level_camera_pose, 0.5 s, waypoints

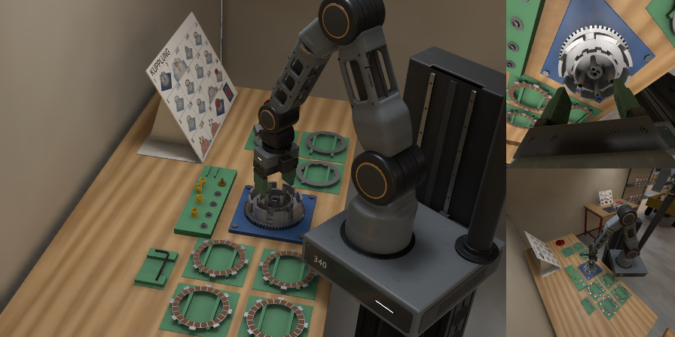R 88 983 1382, 0 100 0, 82 0 57, 70. Base. Camera 1088, 2 56 83, 100 -4 0
R522746596500600500582500557070 B500500500

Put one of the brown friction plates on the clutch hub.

R510747571501600500568500574060
